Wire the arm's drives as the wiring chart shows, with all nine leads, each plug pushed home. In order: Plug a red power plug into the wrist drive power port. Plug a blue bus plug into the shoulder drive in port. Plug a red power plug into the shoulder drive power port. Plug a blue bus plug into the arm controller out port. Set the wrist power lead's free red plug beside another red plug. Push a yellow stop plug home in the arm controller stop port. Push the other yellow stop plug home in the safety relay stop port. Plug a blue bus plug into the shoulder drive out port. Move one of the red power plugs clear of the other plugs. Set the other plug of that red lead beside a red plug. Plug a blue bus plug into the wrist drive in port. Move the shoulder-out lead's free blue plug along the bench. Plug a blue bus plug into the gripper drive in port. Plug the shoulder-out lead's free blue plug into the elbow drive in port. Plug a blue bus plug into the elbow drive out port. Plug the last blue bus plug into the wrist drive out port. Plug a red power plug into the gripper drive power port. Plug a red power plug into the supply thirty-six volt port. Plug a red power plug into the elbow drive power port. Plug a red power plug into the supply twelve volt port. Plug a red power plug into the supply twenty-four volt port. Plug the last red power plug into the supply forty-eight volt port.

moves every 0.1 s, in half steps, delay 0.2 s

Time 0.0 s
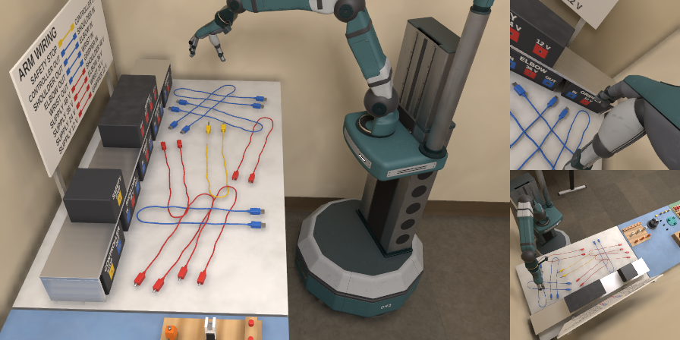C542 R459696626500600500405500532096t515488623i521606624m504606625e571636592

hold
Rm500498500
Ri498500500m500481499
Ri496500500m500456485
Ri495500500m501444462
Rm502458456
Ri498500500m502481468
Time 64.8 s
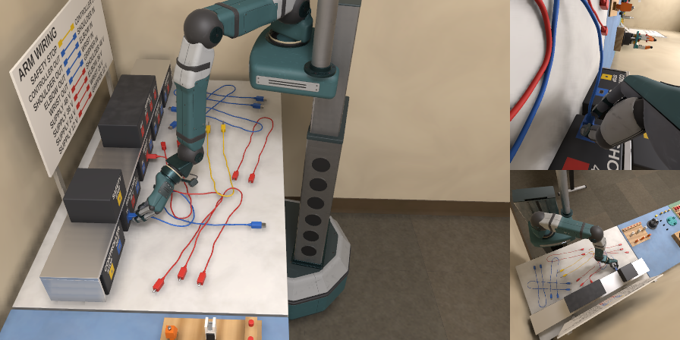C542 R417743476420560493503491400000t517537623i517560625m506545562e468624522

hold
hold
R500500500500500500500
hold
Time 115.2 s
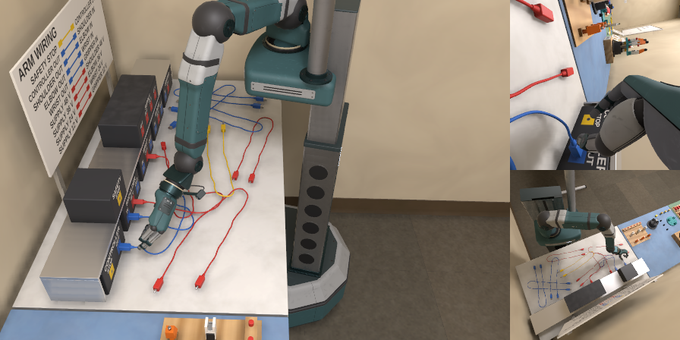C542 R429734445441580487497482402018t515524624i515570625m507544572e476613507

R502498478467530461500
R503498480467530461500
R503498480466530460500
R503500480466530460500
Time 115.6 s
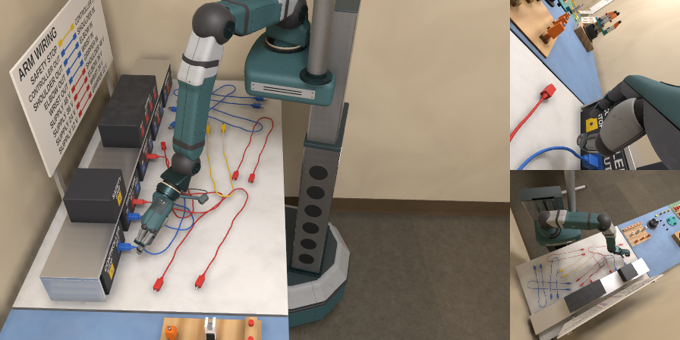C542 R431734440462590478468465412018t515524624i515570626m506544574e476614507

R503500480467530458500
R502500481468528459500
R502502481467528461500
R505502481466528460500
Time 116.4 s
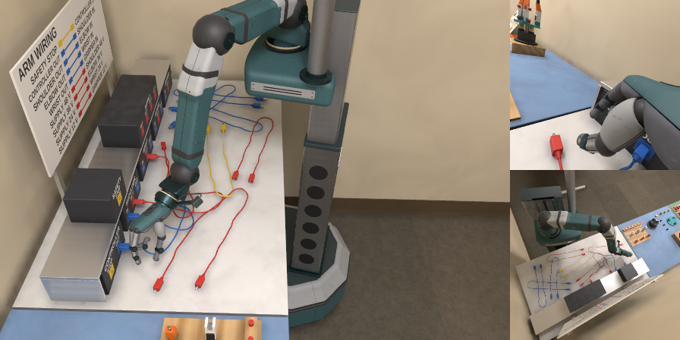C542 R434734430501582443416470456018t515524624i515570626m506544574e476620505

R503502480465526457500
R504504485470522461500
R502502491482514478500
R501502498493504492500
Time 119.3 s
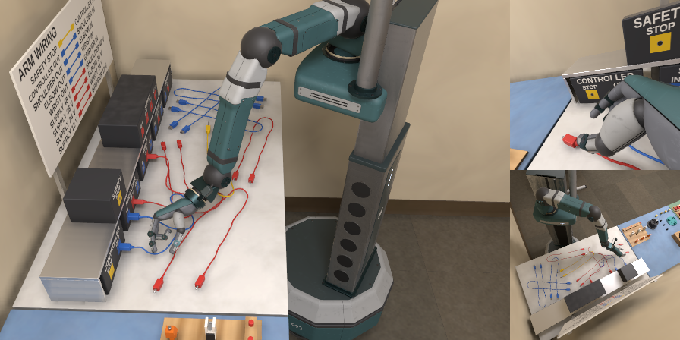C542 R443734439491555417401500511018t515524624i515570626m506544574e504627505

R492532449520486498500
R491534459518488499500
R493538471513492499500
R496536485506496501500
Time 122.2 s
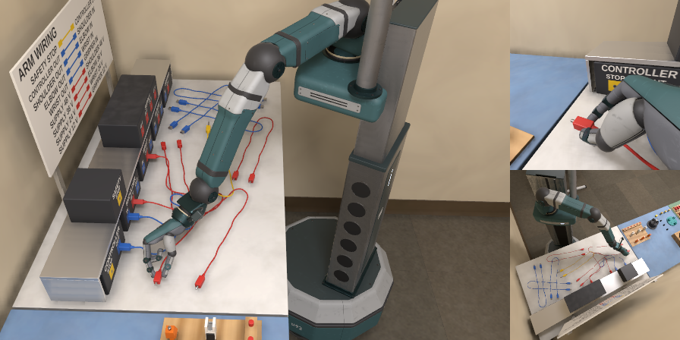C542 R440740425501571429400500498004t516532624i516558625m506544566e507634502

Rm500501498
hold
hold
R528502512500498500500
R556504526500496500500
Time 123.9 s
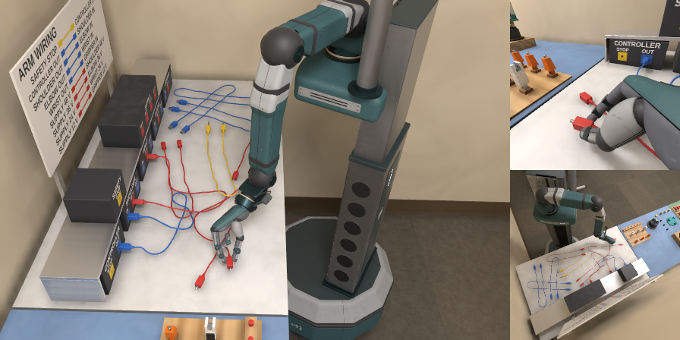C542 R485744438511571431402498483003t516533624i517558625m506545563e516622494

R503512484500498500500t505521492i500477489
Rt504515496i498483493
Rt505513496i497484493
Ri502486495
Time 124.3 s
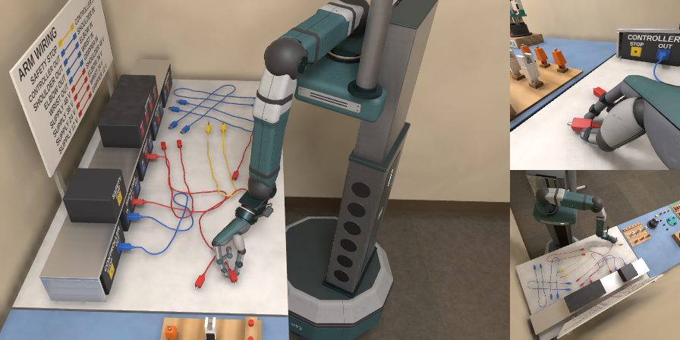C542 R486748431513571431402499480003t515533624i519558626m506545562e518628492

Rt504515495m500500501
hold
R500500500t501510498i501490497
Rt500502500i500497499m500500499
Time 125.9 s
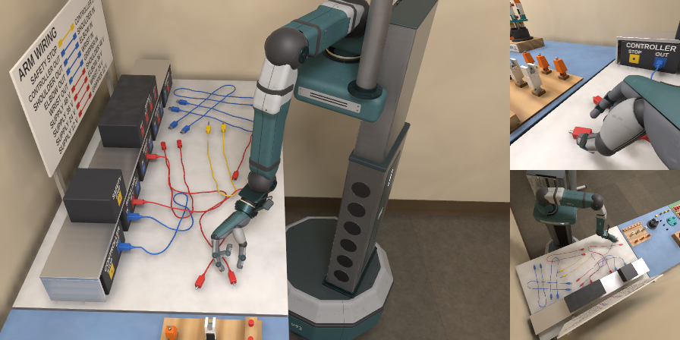C542 R486740433513571431402498480018t515524624i515570626m506543572e518622493

R499476539500506500500
R499490522
R499496506
hold
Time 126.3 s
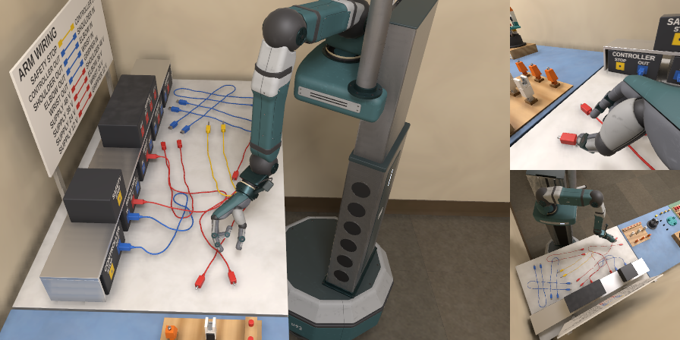C542 R485733441510571430401499484018t515524624i515570626m507543574e517612496

hold
R496500531505500504500
R489500561512500507500
R485498585516500509500
R483498595519502512500
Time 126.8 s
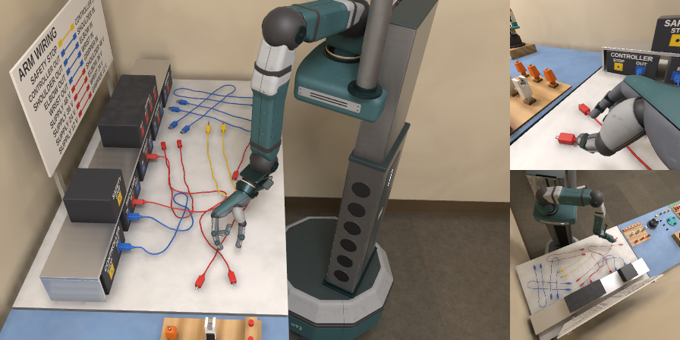C542 R484733444509572431401498484018t515524624i515570626m507543574e516611497

R483498601519502512500
R483500601519502511500
R483498601522502509500
R482498603523504508500
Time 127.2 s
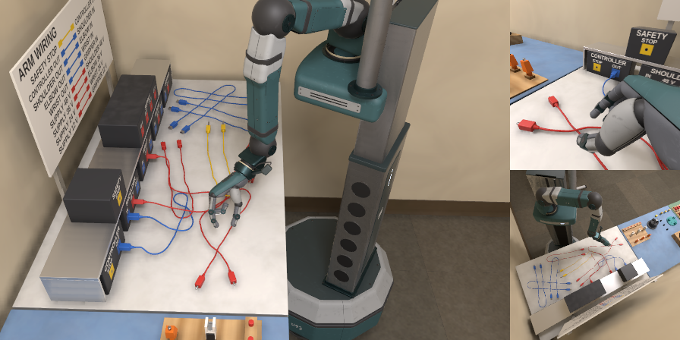C542 R481733463502581441402491485018t515524624i515570626m507543574e510607504

R482500603521504507500
R481500601521504507500
R480500602521506507500
R480500602522506505500
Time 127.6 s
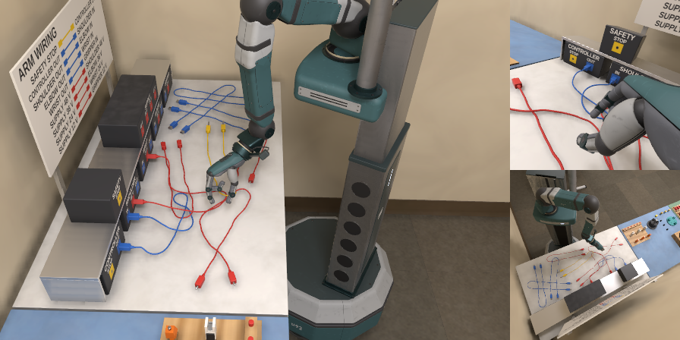C542 R477733485496589454402487485018t515524624i515570626m507543574e503603514

R479498604523506503500
R479498604521508502500
R481500605521508502500
R482500603522508501500
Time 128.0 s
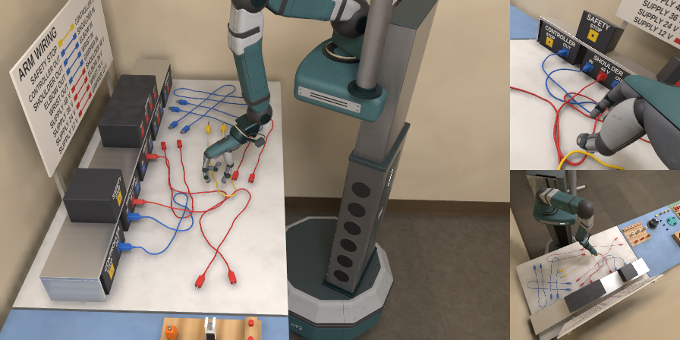C542 R472733507490595469402486487018t515524624i515570626m507543574e496601526

R479500604522508499500
R479500604522508499500
R481500605520508498500
R481500605521508496500
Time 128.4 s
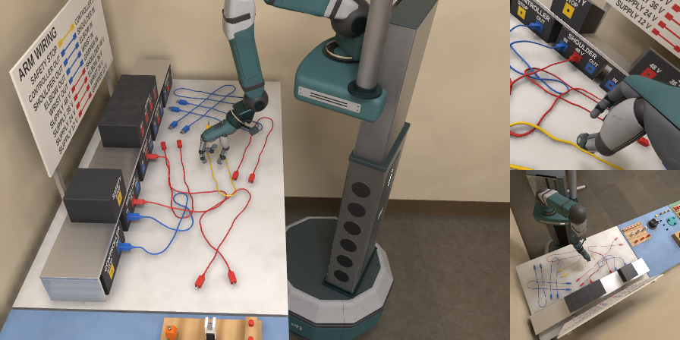C542 R468733529488598484401487490018t515524624i515570626m507543574e492598541

R479500604519506495500
R478498606520506493500
R480498607520506493500
R480500607518504493500
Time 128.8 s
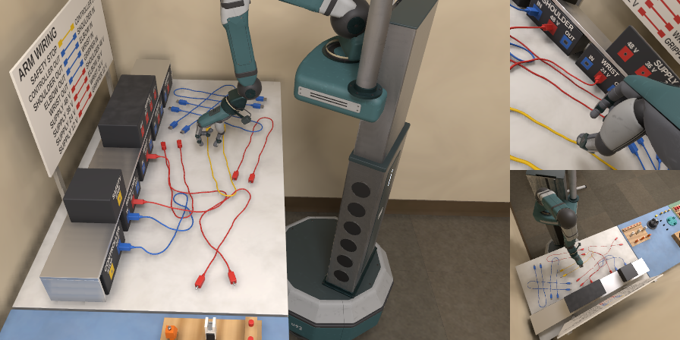C542 R463734551490599499401490494018t515524624i515570626m507543574e491596556

R481500601517504492500
R481500594516502494500
R486500579513502495500
R491500561509502493500
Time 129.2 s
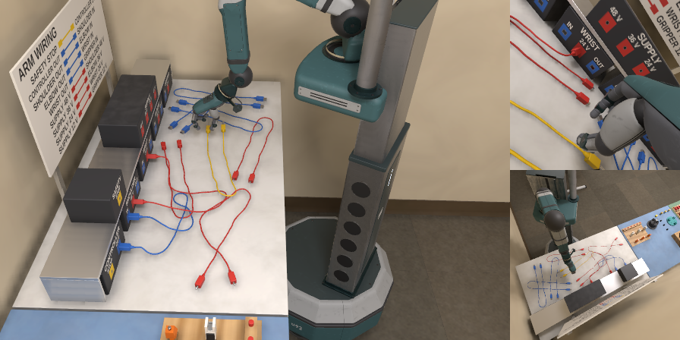C542 R459734572496599512400496496018t515524624i515570626m507543574e492594570

R495498537
R498498514503500499500
hold
hold
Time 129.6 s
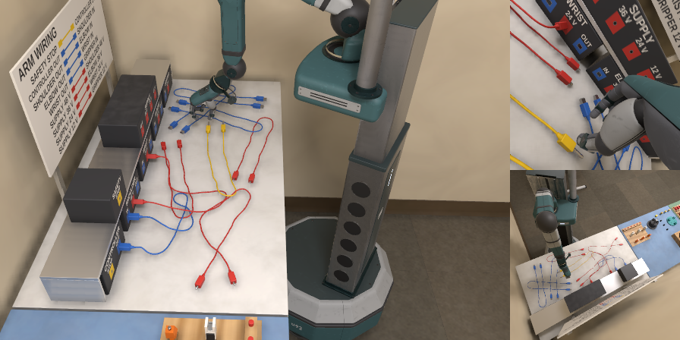C542 R456734585500598519400500497018t515524624i515570626m507543574e493593578

R511522505
R518544508502502501500
R518554508
R513552506
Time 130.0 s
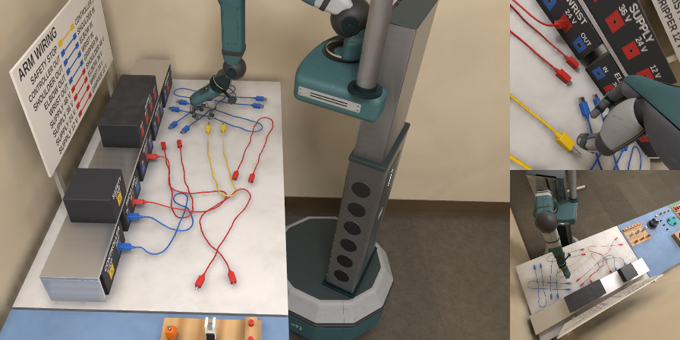C542 R457735586499598520400500497018t515524624i515570626m507543574e493595579

R507544503
R504532502
R500518500
hold
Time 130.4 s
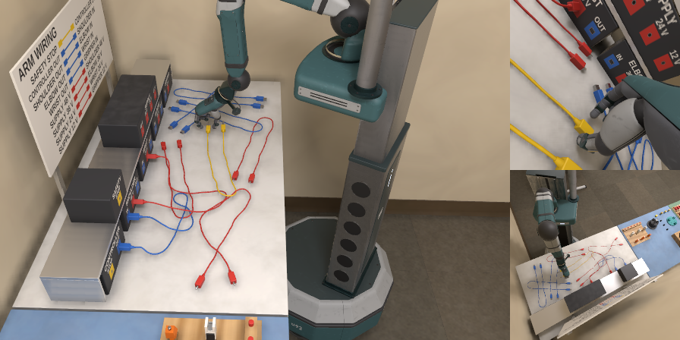C542 R460746587499598520400500498018t515524624i515570626m507543574e489605581

hold
Rt500505500i500494500
hold
Ri500494500
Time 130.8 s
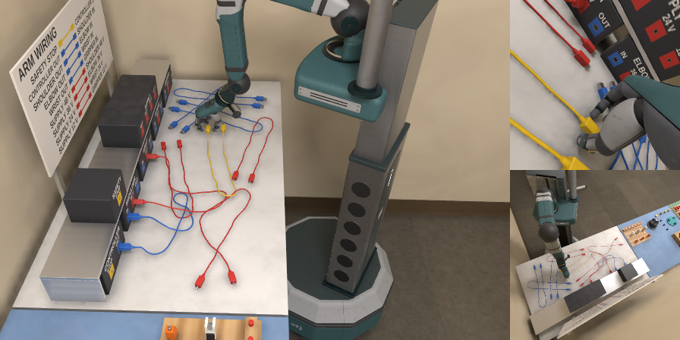C542 R460748587499598521400500498017t515524624i515570626m507543574e488608581

Rt500504500i501493500
Rt500504500i501493500
Ri501493499
Rt500504500i501492499
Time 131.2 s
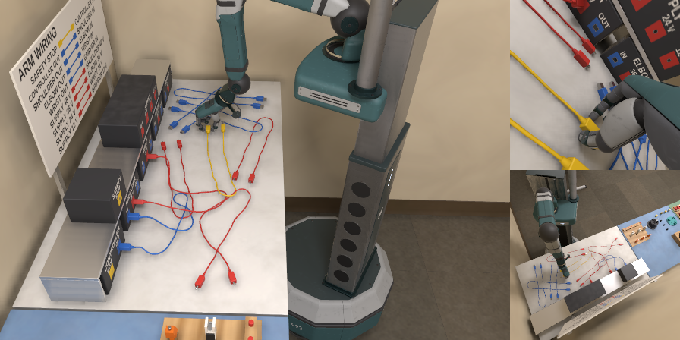C542 R460748587499598521400499498009t515530624i515563626m507543574e488608581

Rt500501500i500497499
Rt500503499i501495499m500500498
Rm500500497
Rt500505499i501494499m500500497
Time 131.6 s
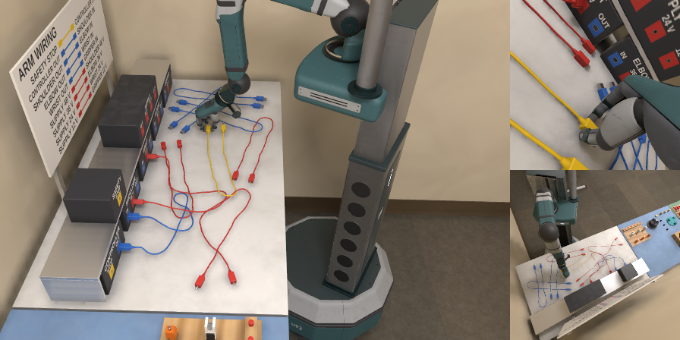C542 R460748587499598521400499498005t515531625i516559626m507543574e488608581

Rm500500497
R502502501503496499500
R503504497515480500500
R504506495528464501500m500501498
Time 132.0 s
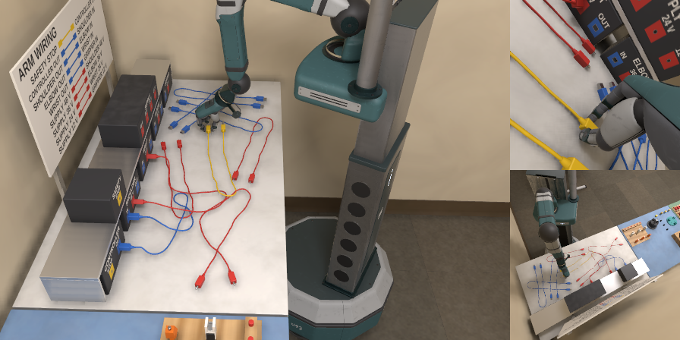C542 R460748587499598521400499497005t515531625i516559626m507543570e488607581

R505508493535458504500
R505510493538456508500
R507510494540458513500
R508512492541462516500
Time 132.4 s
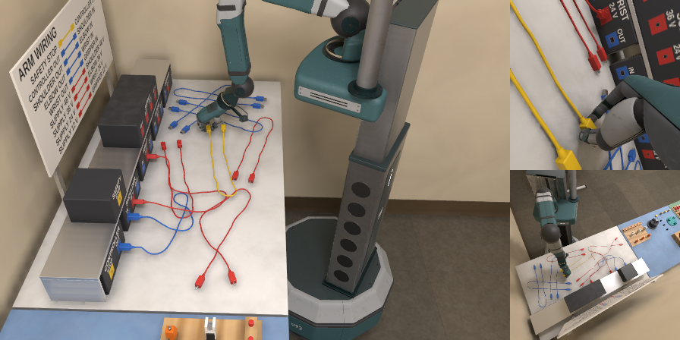C542 R460748587489591539404499473005t515531625i516558626m507544569e487610579

R507512494541466520500
R509512495541470520500
R505510498527482514500
hold
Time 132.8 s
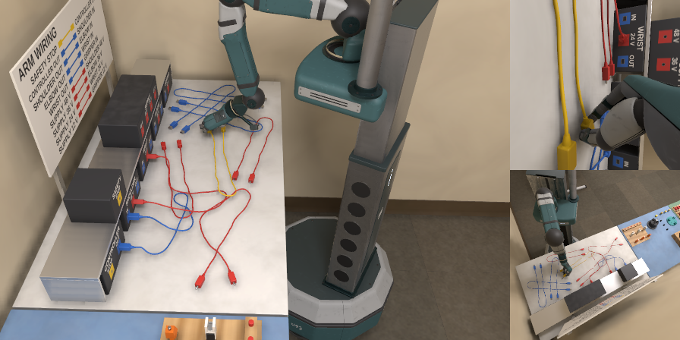C542 R461748586464573558415499448005t515531625i516558626m507544568e485619577

R500504500503498499500
Rt502505499
hold
hold
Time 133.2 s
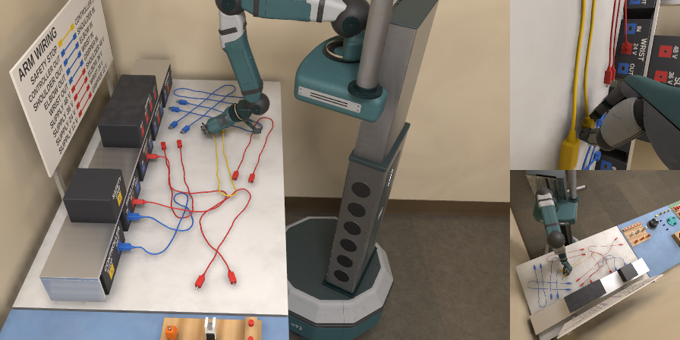C542 R461749586458567561418500443004t515532624i516558626m507544568e484625576

Rt501507498i501493498
R500500500t502518494i503482493
R500482500t504530487i506471485m500500499
R500458500t505535483i507466481m500500497
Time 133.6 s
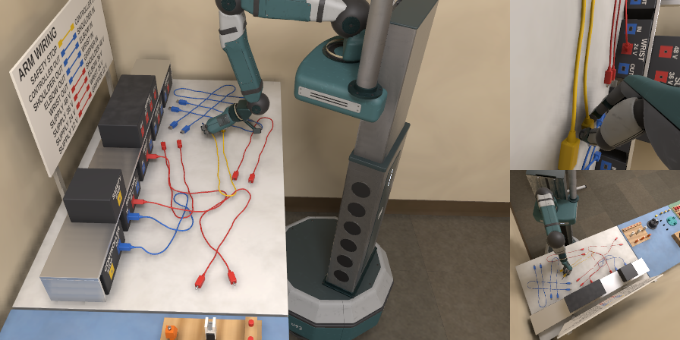C542 R461749586458567561418500443004t515532625i516558626m507544568e484625576

R500446500t504529488i506472486
R500452500t503521492i504479491m500500497
R499472502t502516494i503484493m500500497
R499490502
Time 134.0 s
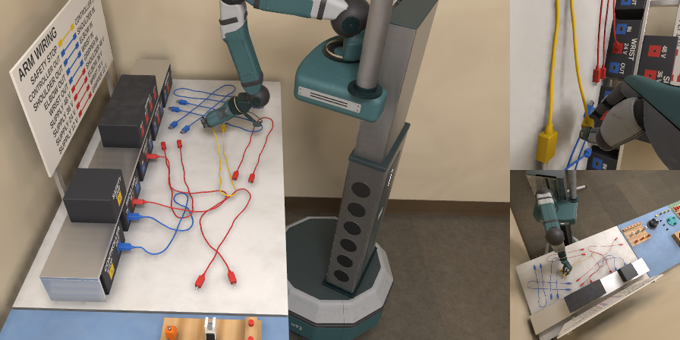C542 R461740586458567561418500443003t516533624i516557626m507544566e485617576

Rm500501498
hold
R500500496
R496496470500492500500
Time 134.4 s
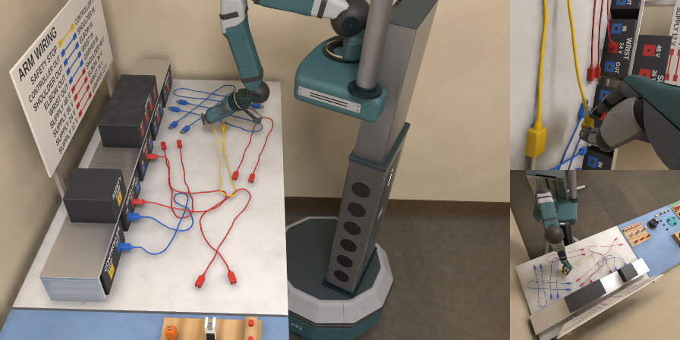C542 R461738586458567561418500443004t516533624i516558625m507545563e486613576

R492492438500484500500
R488490412500478500500
R487488399499474502500
R487486394499472502500t502518494i503482493
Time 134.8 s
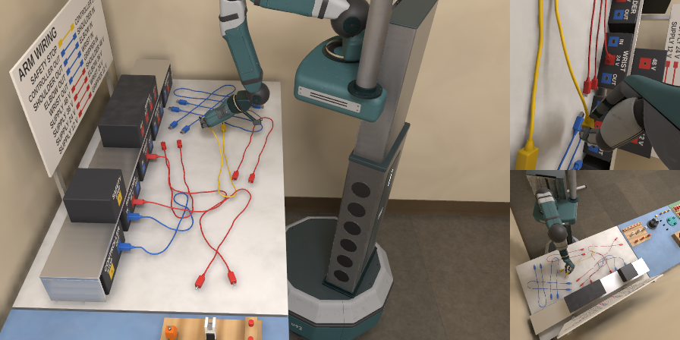C542 R459737577453567558422500437004t516533624i516558625m507546563e485612571

R486486392498472499500t502517495i503483494
R486486390498472499500t502520493i503480492
R485486389497474501500t503524491i505476490
R486488392497474501500t502522492i504478491
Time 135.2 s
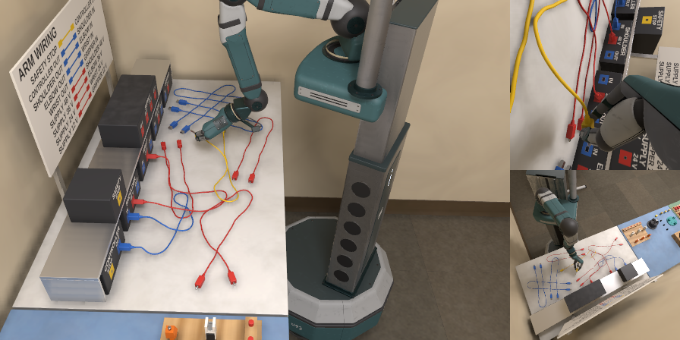C542 R456734555443567547436500423004t516533624i516558626m507546563e486609555

R486488392500474500500t503524491i505477490
R484486391500476500500t503522492i504478491
R486486390498476499500t503524491i504477490
R486486390498478499500t504527489i505474487
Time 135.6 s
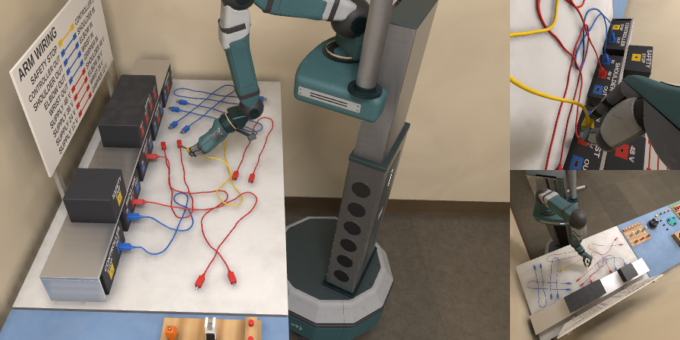C542 R453731532435567535452500412004t515533624i516557626m507546563e490606540

R486486390498478499500t504530487i506470485
R488486390498480499500t505533485i507468483
R486486390498480499500t505535483i507467481
R486484392497482501500
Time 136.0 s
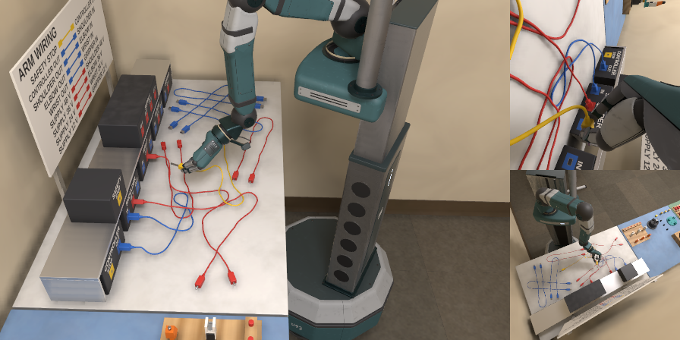C542 R449728509430567524467499406004t515533624i516557626m507546563e495602527

R486484392497482501500
R489486395500484500500
R490488402500486500500
R492490418498488499500
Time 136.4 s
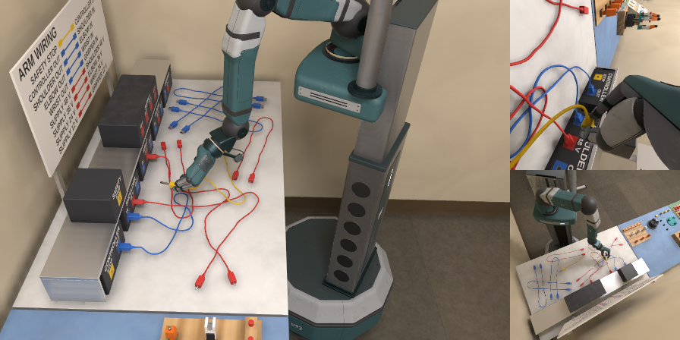C542 R446725486427567514479498402003t515533624i516557626m507546563e501601518

R495492437498492499500
R498494464t504531486i506469484
Rt504524490i505475489m500500499
Rt503517494i503483493
